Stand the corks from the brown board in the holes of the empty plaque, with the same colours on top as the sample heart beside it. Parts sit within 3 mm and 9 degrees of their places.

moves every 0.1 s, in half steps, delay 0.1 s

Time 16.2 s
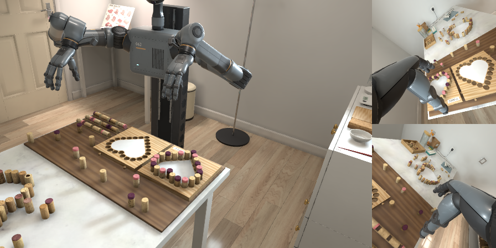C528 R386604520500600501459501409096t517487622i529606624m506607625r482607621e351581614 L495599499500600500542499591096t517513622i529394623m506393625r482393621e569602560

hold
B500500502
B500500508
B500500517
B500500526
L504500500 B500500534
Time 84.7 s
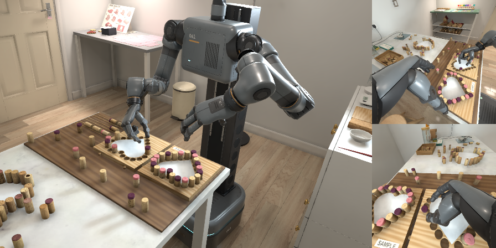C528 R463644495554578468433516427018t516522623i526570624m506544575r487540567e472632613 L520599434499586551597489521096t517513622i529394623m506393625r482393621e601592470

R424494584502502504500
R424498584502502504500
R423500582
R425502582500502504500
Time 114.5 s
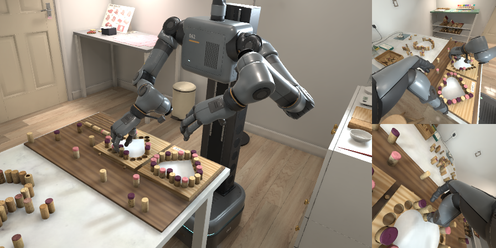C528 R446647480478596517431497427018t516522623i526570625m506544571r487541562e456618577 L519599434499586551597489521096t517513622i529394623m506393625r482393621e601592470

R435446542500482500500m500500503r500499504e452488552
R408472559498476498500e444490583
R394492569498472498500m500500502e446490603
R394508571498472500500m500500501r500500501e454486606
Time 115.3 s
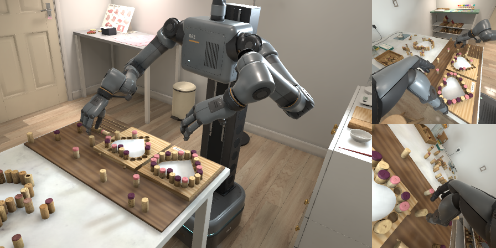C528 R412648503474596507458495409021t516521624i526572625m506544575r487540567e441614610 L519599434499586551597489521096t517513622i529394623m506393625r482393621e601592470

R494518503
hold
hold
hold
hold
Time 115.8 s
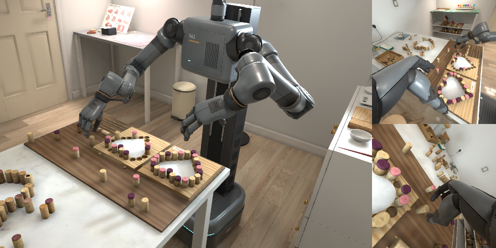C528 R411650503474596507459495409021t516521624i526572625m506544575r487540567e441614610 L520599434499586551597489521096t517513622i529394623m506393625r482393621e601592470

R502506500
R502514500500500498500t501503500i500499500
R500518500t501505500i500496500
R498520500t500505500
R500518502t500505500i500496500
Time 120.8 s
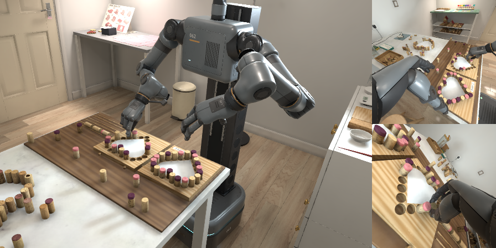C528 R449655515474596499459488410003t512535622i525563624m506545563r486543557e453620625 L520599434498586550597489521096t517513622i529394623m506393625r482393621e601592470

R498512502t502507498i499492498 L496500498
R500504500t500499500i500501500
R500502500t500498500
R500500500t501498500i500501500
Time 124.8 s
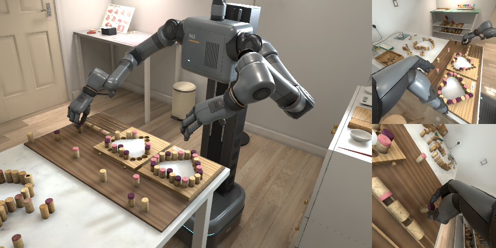C528 R391654528475597507459496409009t517528623i525563625m506544575r487540566e439603633 L520599434499586551597489521096t517513622i529394623m506393625r482393621e601592470

R535440490t501510497i499491497
R560424483m500500497r500500497
R584428476t501510498i499490497m500500497r500500497
R597446472t502509498m500500497r500500497
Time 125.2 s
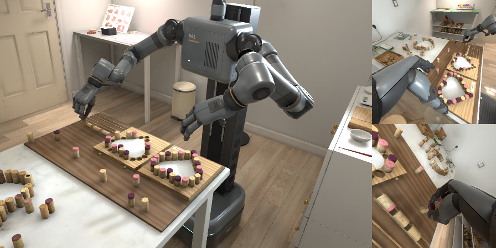C528 R403640525474596507459496409007t516530623i525562624m506544571r487540563e437602632 L520599434499586551597489521096t517513622i529394623m506393625r482393621e601592470

R603470469i499491497m500500497r500500497
R603490469e506524465
R605500469m500500497r500501497e507528459
R601502470
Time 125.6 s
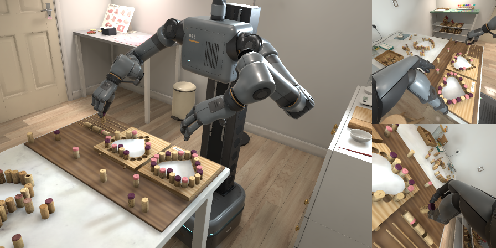C528 R426636518474596507459496409007t516530623i525562624m506544568r487540559e439607625 L520599434499586551597489521096t517513622i529394623m506393625r482393621e601592470

R590510475
R572518479t503510498m500500497r500501498
R543524487
R519522494
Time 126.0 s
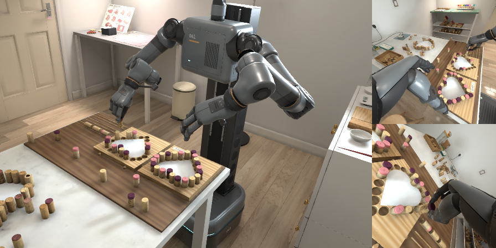C528 R441639513474596507459496409007t516530623i525562624m506544564r487542557e442614617 L520599434499586551597489521096t517513622i529394623m506393625r482393621e601592470

R506514499
hold
hold
hold
R498506500496500500500
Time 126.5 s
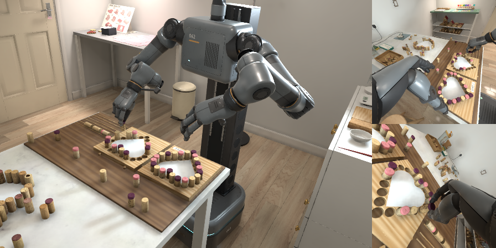C528 R442641513475596507459496409007t516530623i525562625m506544564r487542556e443614617 L520599434499586551597489521096t517513622i529394623m506393625r482393621e601592470

R498516500494500501500
R498534500496500500500
R500542500
R502534500
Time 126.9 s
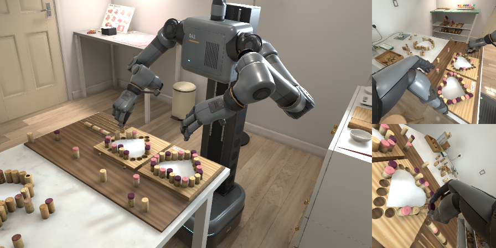C528 R442646513474597504459493409007t516530623i525562625m506544564r487542556e445615620 L520599434499586551597489521096t517513622i529394623m506393625r482393621e601592470

R500522500
R498516500t504509498m500501499r500501500
R500514500
R502514500
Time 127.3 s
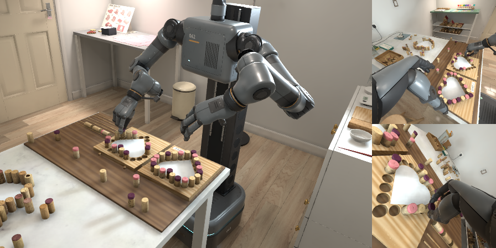C528 R442651513474597504459493409007t517530623i525562625m506545563r486542556e446616621 L520599434499586551597489521096t517513622i529394623m506393625r482393621e601592470

R500516500
R500512500
hold
hold
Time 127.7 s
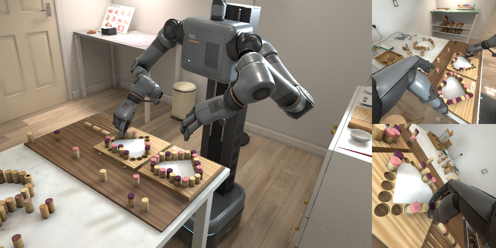C528 R442654513474597504459493409007t517530623i525562625m506545563r486543556e446617621 L520599434499586551597489521096t517513622i529394623m506393625r482393621e601592470

hold
R500498500t501505499i499495499
Rt499500500i500499500
R498496500t500499500i500501500
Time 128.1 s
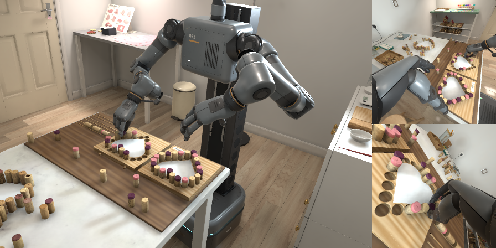C528 R442654513474597504459493409008t517529623i525563625m506545563r486543556e446617621 L520599434499586551597489521096t517513622i529394623m506393625r482393621e601592470

Rt500498500i500501500
R500498500t501498500i500502500
R500494500t500497500i500503500
R500482500t500496500i500505500m500499504r500499504
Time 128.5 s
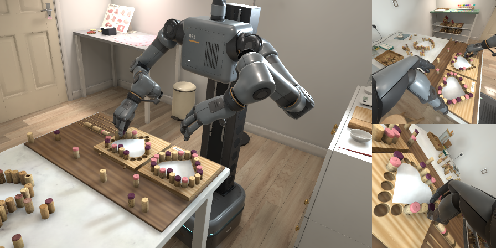C528 R442653513474597504459493409012t517526624i525565625m506545563r486543556e446616621 L520599434499586551597489521096t517513622i529394623m506393625r482393621e601592470

R498470500t500499500i500502500m500498507r500499505
R484464498t500495500i500505500m500499508r500499505e483484496
R461462497500502498500i500504500m500500507r500499505e477480495
R429476493500506498500m500500505r500499505e477478495
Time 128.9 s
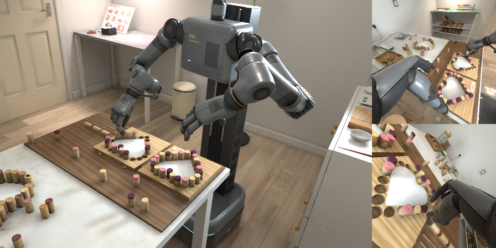C528 R438646513475597504459493409018t517522624i526570625m506544571r487541562e443614620 L520599434499586551597489521096t517513622i529394623m506393625r482393621e601592470

R400492490500508500500i500502500r500499504e477478495
R384500488500510500500m500500502e475476491
R380502488502510500500
R378498487500510500500r500500501
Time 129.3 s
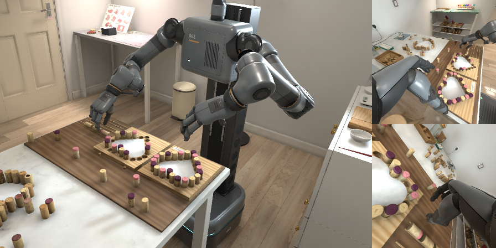C528 R414645510476597507452495412021t517520624i526572625m506543574r487541566e438609618 L519599434499586551597489521096t517513622i529394623m506393625r482393621e601592470

R378498487500510502500
R378500489500510502500
R378500487500510500500
R379500486500510500500
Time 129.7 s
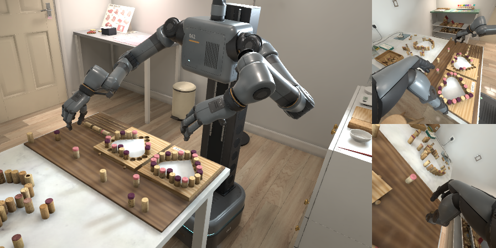C528 R387645508477597510446495416021t517520624i526572625m506544575r487541567e433604610 L520599434499586550597489521096t517513622i529394623m506393625r482393621e601592470

R379500486500510502500
R379502486502510502500
R381502486502508500500
R396510488500508500500
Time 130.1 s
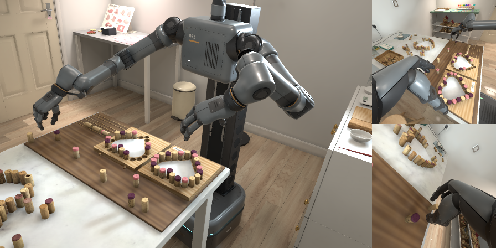C528 R360645505478597513440497420021t517520624i526572625m506544575r487541567e429598596 L520599434499586550597489521096t517513622i529394623m506393625r482393621e601592470

R418520490500506502500
R451524494
R480522498
R496514500500502502500
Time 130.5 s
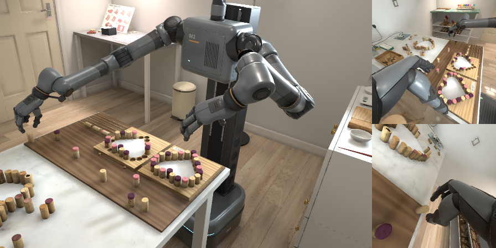C528 R348650504478597513437497422021t517520624i526572625m506544575r487541567e430594585 L520599434499586551597489521096t517513622i529394623m506393625r482393621e601592470

R500504500 L500498502
R500500500500500502500
hold
R500502500
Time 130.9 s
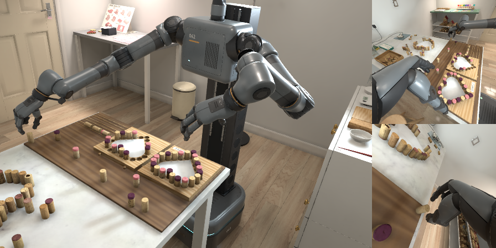C528 R348650504477596514437496422021t517520624i526572625m506544575r487541567e430595584 L520599434499586551597489521096t517513622i529394623m506393625r482393621e601592470

R500508500
R500514498t500503500i500497500
R500516498498500502500t500505500i499495500
R500518500t500505500
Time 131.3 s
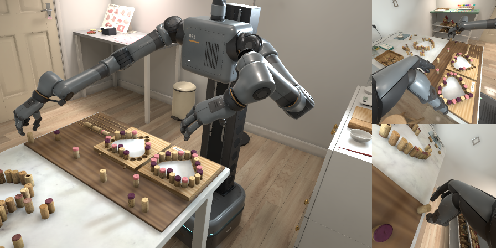C528 R347652504477596513437495423018t517523624i526570625m506544575r487541567e431595584 L520599434499586551597489521096t517513622i529394623m506393625r482393621e601592470

R500518502500500500500t500505500i499495500
R500512500t500504500i499495500
R500506500t500504500i499495500
Rt500504500i499494500
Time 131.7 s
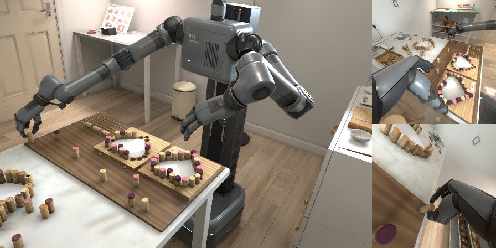C528 R347655504477596513437495423009t517528624i525564625m506544575r487541567e432596583 L520599434499586551597489521096t517513622i529394623m506393625r482393621e601592470

Rt500502500i500496500
Rt501503499i500496498
R502498500t501507498i499493497m500500497r500500497
R504484500t501511497i499490496
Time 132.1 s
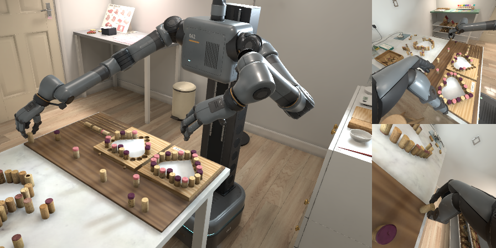C528 R348655504477596513437495423008t516528624i525562625m506544574r487541566e432596583 L520599434499586551597489521096t517513622i529394623m506393625r482393621e601592470

R512466499i499491497m500500497r500500497
R540442495i499490497m500500497r500500497e485498544
R571424491500502500500t503510498m500500497r500500497
R597428488500504500500m500500497r500500497
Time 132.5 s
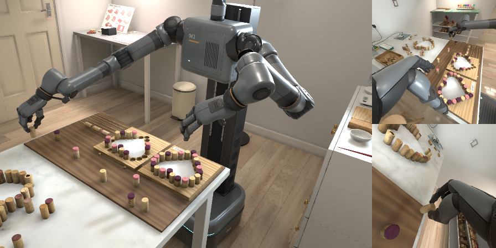C528 R356644502476596513437495423007t515529623i525561625m506544570r487541562e429596591 L519599434499586551597489521096t517513622i529394623m506393625r482393621e601592470

R613444482
R620470479500504498500m500500497r500500497
R621490481
R621500481502504498500e516524500
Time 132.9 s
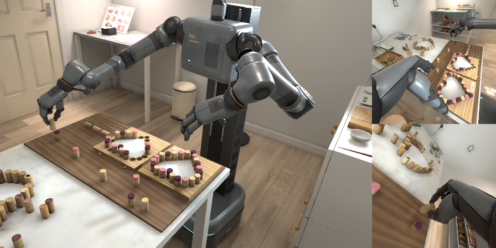C528 R381636498477596513435494425007t516529623i525561625m506544567r487541559e431601597 L520599434499586551597489521096t517513622i529394623m506393625r482393621e601592470

R623500481502504500500m500500497r500501498e517522492
R623500481502504500500
R624502479500504498500
R620502479500504498500m500501499r500501499
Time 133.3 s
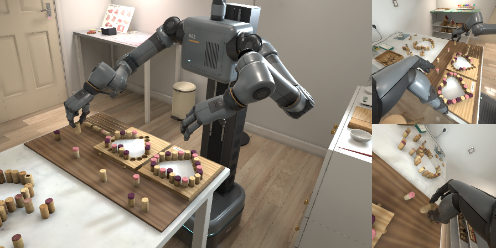C528 R408636494477596514432495427007t516529623i525561625m506544564r487542557e436607594 L520599434499586551597489521096t517513622i529394623m506393625r482393621e601592470

R619504482
R603510484502502500500
R583518486e523514473
R551522492500502500500
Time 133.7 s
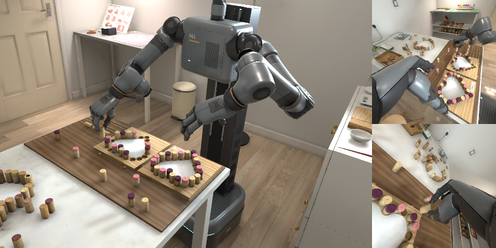C528 R430638491477596515431495428007t516529623i525561625m506545563r486542556e442612588 L520599434499586551597489521096t517513622i529394623m506393625r482393621e601592470

R522522497
R504516500
R500506500
hold
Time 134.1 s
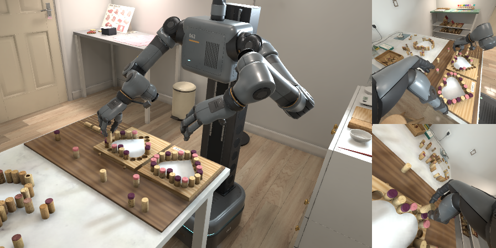C528 R433642490478596515431495428007t516529623i525561625m506545563r486542556e444613588 L519599434499586551597489521096t517513622i529394623m506393625r482393621e601592470

hold
R500506498
R500516498
R500530498498500500500
R500540500
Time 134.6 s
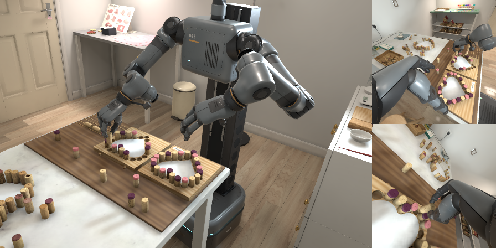C528 R433644490478596514431495428007t516529623i525561625m506545563r486542556e444614588 L520599434499586551597489521096t517513622i529394623m506393625r482393621e601592470

R500534500
R500520500
R500514500t504510497
R500512500
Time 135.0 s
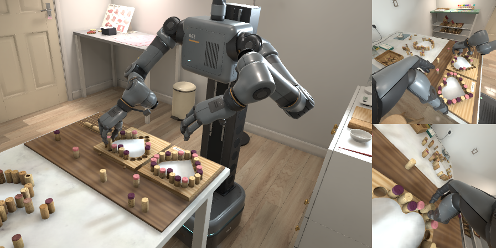C528 R433650490477596514431494428007t516529623i525561625m506545563r486542556e445615589 L520599434499586551597489521096t517513622i529394623m506393625r482393621e601592470

R500510500
R500508500
hold
R500506502
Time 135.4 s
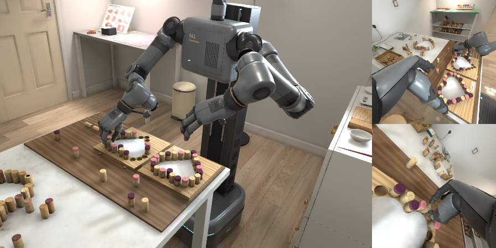C528 R433652490477596514431494428007t517530623i525562625m506545563r486542556e446615589 L520599434499586550597489521096t517513622i529394623m506393625r482393621e601592470

hold
hold
R498516504t503513497i499487496r500500501
R499526506t504522493i498478491m500500501
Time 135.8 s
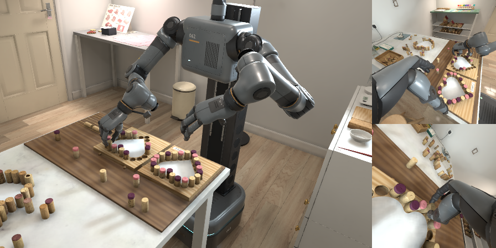C528 R433652490477596513431494428007t517530623i525562625m506545563r486542556e446615590 L520599434499586551597489521096t517513622i529394623m506393625r482393621e601592470

R497530508t505530488i498471485
R497534508i498470485
R499528508t507530488
Rt506529488m500500499r500500499
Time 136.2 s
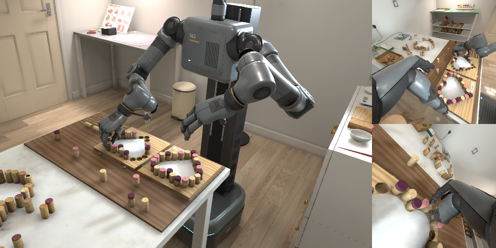C528 R433655490477596512431493428005t514531622i525561624m506545564r486542557e446616591 L520599434498586550597489521096t517513622i529394623m506393625r482393621e601591470

R499524506504500498500
hold
R497520506t505522492i498477490 L496500498
R498512504t502507498i499492497
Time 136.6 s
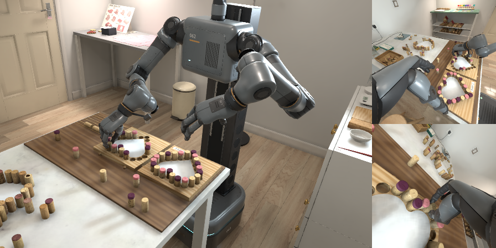C528 R433655490477597512431493428004t513532622i525561624m506545563r486542556e446616591 L520599434498586550597489521096t517513622i529394623m506393625r482393621e601592470

R500504500t500499500i500501500e495494495
R500502498t500499500
R500500500t500498500i500501500
R500496500i500502500
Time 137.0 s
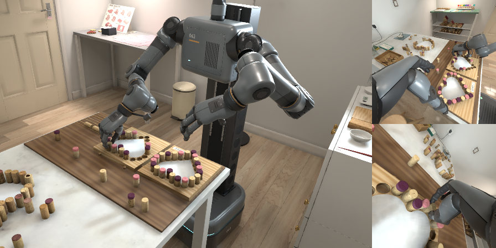C528 R433655490478597514430494428008t513529622i525563625m506545563r486542556e446615590 L519599434499586551597489521096t517513622i529394623m506393625r482393621e601592470

R500490500t501495500i500505500m500500502r500499502 L502500502
R500480500t503494501i501506500m500500506r500499505
R498466502t503496501i500504500m500498507r500499505 L500500500
R490450515503500506500t502497501i500503500m500499507r500499506
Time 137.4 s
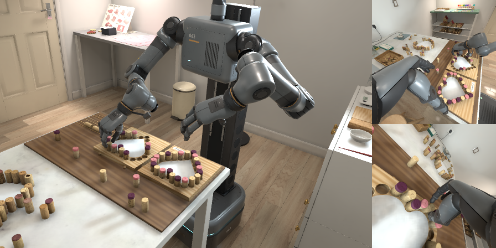C528 R433652490478597514430494428015t515525623i525568625m506544567r487541559e445615590 L520599434499586551597489521096t517513622i529394623m506393625r482393621e601592470

R478442533507502511500t501498500m500500505r500499505
R459460563514502518500m500501504r500499505
R444482587519502526500t501499500e467482556
R434498603522504530500m500500502e466478571
